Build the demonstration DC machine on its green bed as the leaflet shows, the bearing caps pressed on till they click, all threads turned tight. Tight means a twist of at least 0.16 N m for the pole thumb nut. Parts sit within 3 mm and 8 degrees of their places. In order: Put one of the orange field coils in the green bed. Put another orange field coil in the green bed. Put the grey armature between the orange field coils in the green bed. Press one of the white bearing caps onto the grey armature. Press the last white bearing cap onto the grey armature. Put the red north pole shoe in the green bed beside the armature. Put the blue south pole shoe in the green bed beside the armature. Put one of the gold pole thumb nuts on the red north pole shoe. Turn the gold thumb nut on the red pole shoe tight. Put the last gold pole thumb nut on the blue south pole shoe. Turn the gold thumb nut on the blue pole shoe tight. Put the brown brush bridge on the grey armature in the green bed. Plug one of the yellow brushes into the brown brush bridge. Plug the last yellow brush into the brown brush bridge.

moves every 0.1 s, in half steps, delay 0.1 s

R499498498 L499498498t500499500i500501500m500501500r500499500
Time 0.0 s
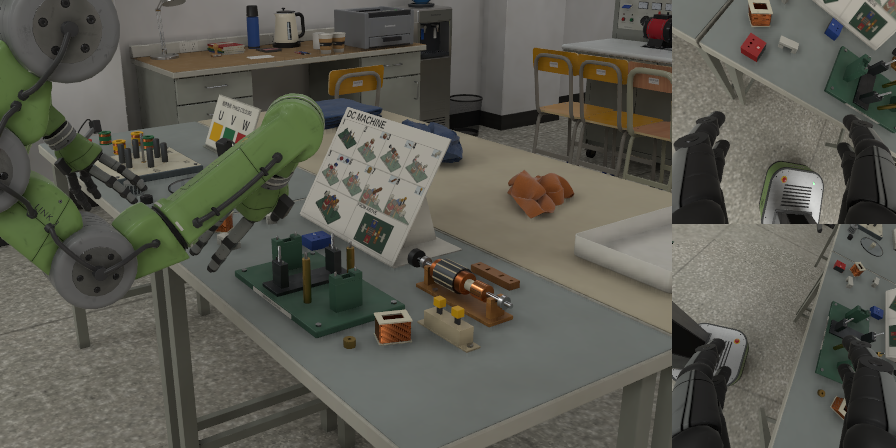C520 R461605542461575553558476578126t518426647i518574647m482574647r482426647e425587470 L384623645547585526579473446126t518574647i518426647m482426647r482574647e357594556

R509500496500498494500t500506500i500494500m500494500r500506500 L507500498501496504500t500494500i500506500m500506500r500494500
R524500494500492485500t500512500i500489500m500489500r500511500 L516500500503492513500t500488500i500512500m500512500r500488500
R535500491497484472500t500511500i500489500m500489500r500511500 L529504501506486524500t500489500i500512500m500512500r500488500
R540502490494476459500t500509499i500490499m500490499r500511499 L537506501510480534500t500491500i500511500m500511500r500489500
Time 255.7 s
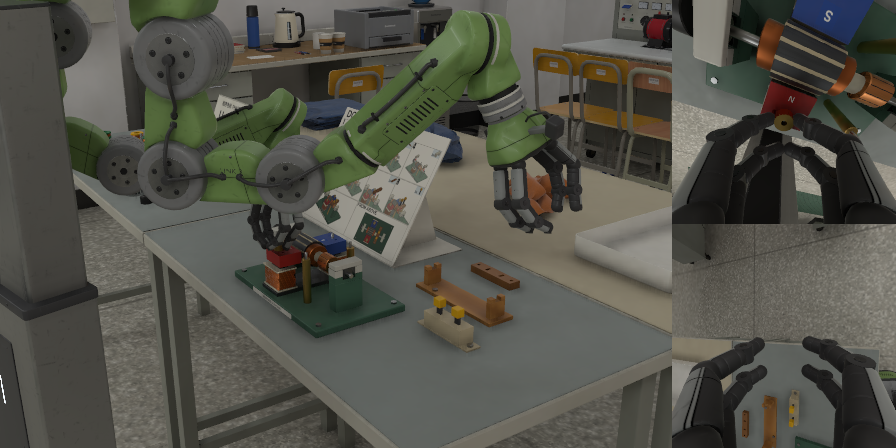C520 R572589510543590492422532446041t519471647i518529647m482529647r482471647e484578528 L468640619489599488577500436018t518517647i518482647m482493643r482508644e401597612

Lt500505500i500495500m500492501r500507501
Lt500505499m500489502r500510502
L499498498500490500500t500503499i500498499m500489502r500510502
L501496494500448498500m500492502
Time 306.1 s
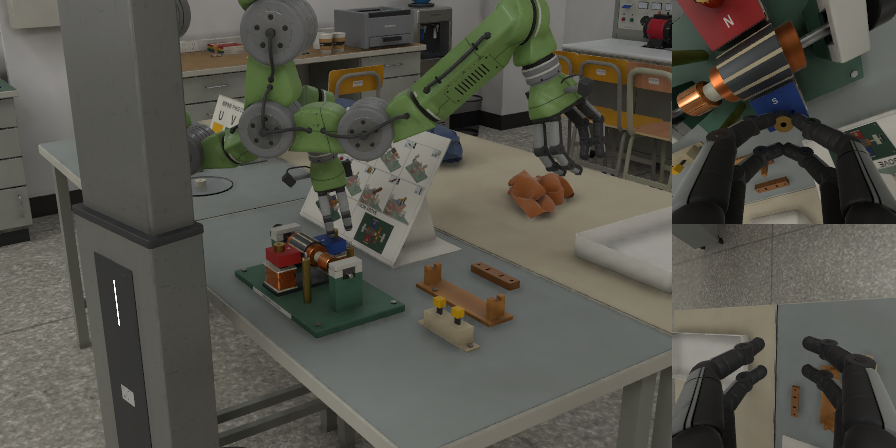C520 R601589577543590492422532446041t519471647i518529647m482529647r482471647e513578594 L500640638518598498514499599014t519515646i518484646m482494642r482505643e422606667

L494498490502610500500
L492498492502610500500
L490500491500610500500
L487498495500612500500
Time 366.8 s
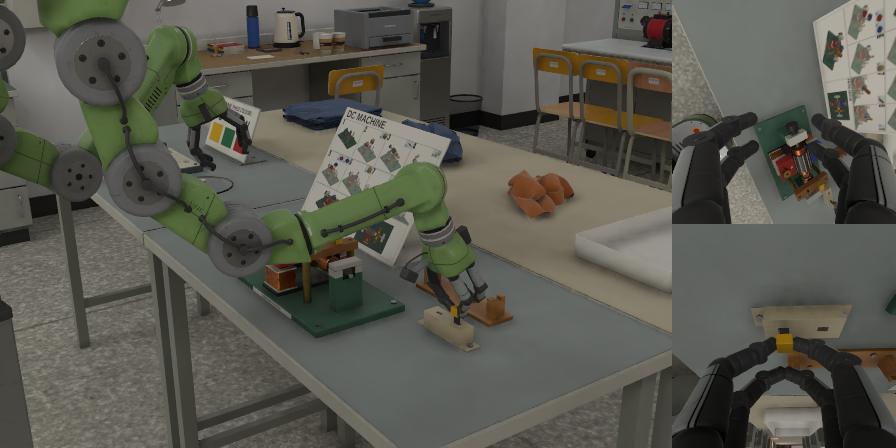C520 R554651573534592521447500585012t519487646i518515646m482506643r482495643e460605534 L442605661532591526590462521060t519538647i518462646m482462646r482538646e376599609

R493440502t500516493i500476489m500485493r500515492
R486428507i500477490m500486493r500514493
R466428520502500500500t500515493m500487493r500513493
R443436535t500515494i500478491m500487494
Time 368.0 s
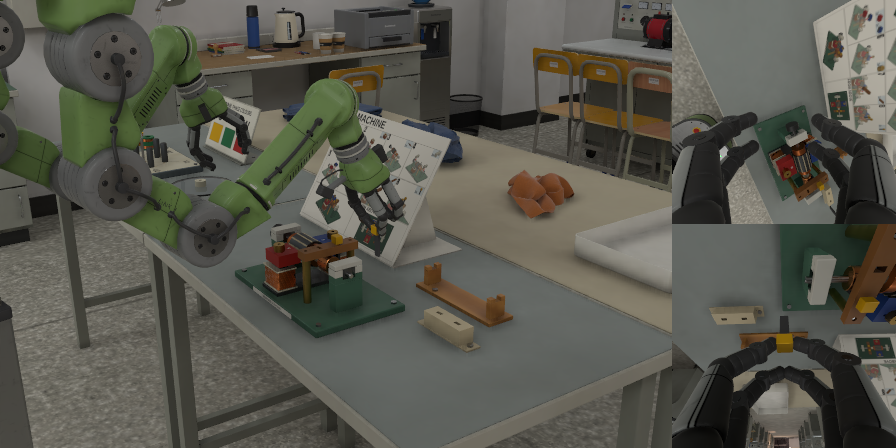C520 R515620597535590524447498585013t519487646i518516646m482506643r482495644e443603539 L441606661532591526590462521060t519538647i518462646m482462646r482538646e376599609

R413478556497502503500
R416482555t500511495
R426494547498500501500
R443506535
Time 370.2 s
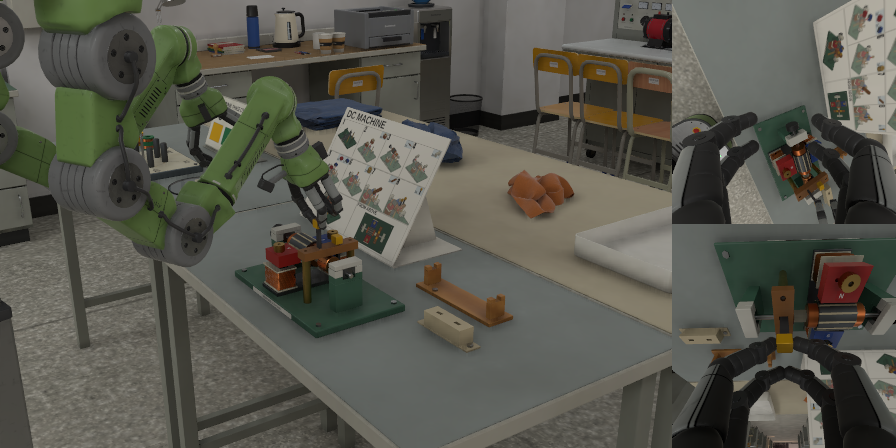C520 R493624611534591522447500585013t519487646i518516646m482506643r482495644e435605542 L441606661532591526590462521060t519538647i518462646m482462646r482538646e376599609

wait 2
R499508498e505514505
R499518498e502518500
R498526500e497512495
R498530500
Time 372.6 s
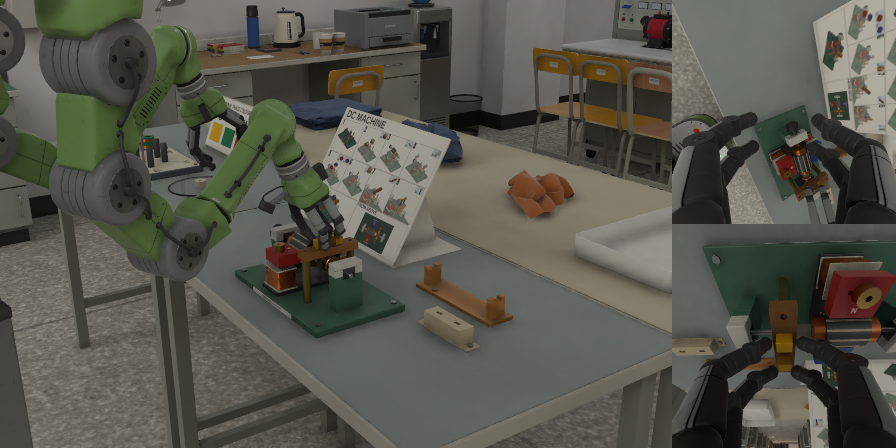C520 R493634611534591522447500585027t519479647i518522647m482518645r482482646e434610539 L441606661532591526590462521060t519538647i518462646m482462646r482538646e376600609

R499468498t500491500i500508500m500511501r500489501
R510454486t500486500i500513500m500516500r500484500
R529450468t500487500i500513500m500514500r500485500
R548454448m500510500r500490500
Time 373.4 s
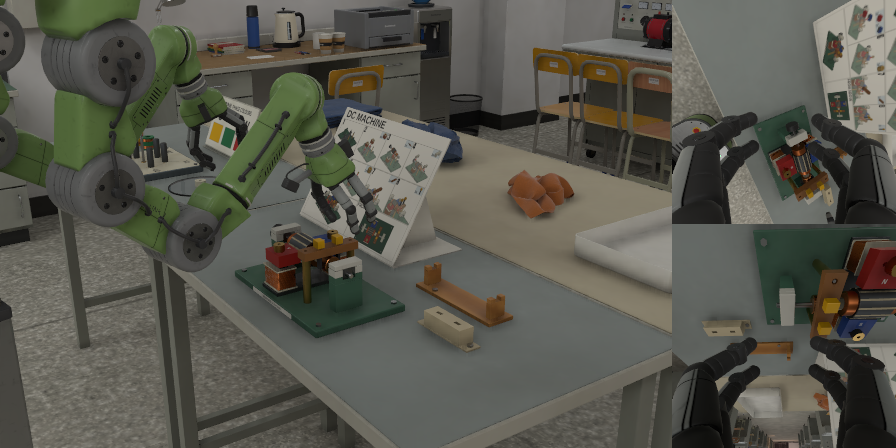C520 R509618595534591523447499585059t519462647i518537647m482538647r482462647e441604537 L441606661532591526590462521060t519538647i518462646m482462646r482538646e376600609

R572476421
R572478421499502498500
R572478421495502497500
R569482423491504494500
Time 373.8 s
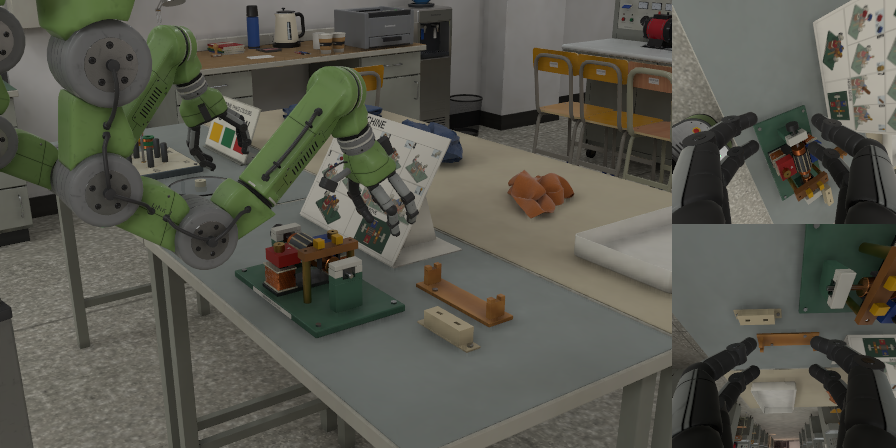C520 R526613577535591522447500585059t519462647i518538647m482538647r482462647e450601534 L441606661532591526590462521060t519538647i518462646m482462646r482538646e376600609

R569486423488504491500
R558496434490504491500
R541510453493502494500
R522514473
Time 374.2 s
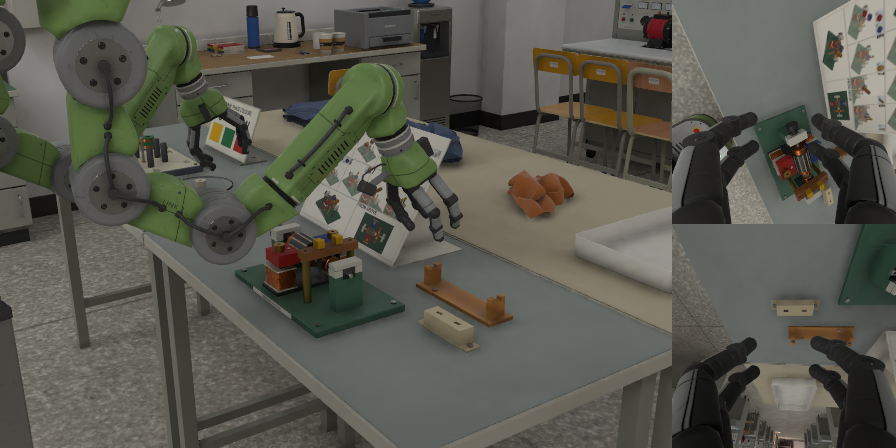C520 R539612564539591516449507586059t519462647i518538647m482538647r482462647e455599532 L441605661532591526590462521060t519538647i518462646m482462646r482538646e376600609

R507504489
R499500498498502500500
hold
hold
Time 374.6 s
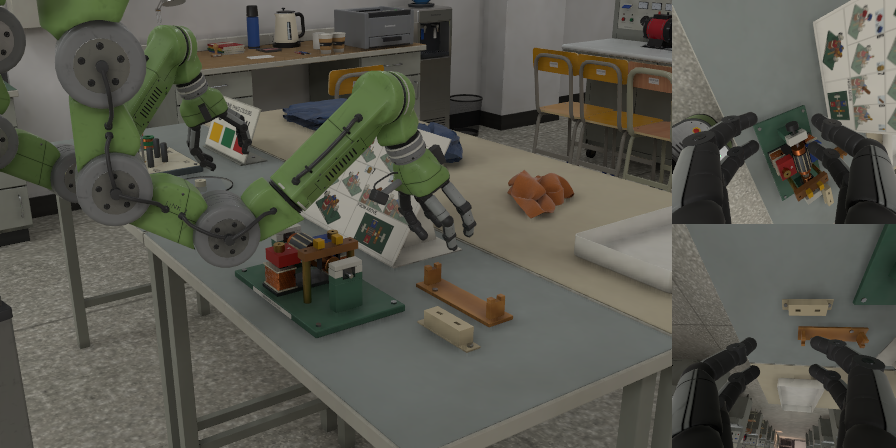C520 R542614560540591513450510586059t519462647i518538647m482538647r482462647e456600531 L441605661532591526590462521060t519538647i518462646m482462646r482538646e376600609

hold
hold
hold
hold
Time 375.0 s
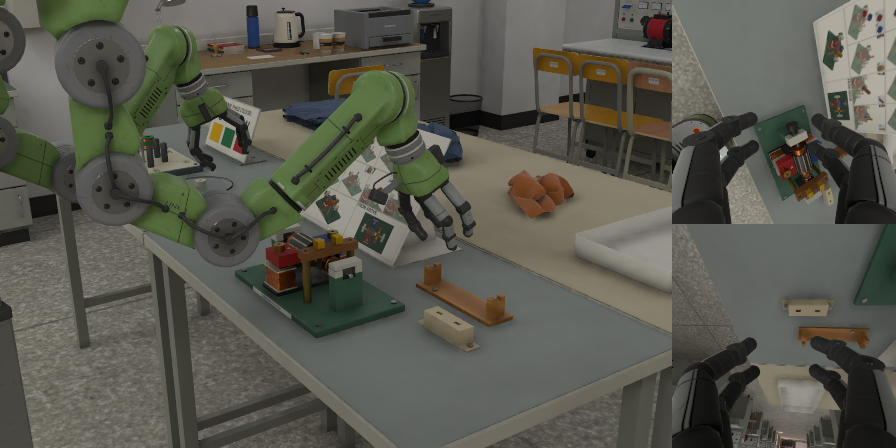C520 R542614560540591513450510586059t519462647i518538647m482538647r482462647e456600531 L441606661532591526590462521060t519538647i518462646m482462646r482538646e376600609

hold
hold
hold
hold
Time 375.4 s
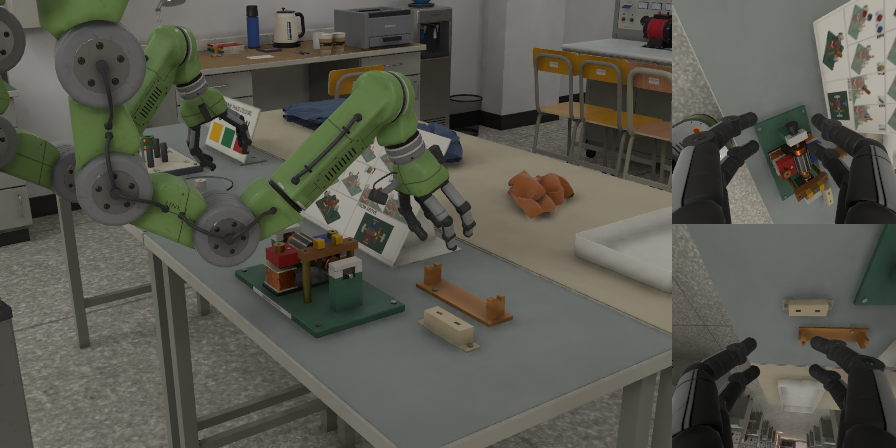C520 R542614560540591513450510586059t519462647i518538647m482538647r482462647e456600531 L441605661532591526590462521060t519538647i518462646m482462646r482538646e376600609

done
